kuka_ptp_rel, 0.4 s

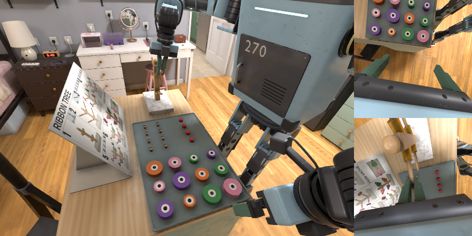R joints 112 69 -109 133 78 -75 -10, 360 -287 222, 20 4 -98, -95 25 -18, 9. L joints 64 67 -58 107 98 -85 111, 395 316 191, -9 -36 -93, -97 26 0, 110. Torso joints 509. Base. Camera 637 368 530, -39 -68 -62, -88 47 4

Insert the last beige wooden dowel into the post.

R: PTP_REL {A1 -0.82, A2 2.26, A3 -0.45, A4 -0.12, A5 -0.99, A6 0.64, A7 -2.14}
R: GRIP(0.0)
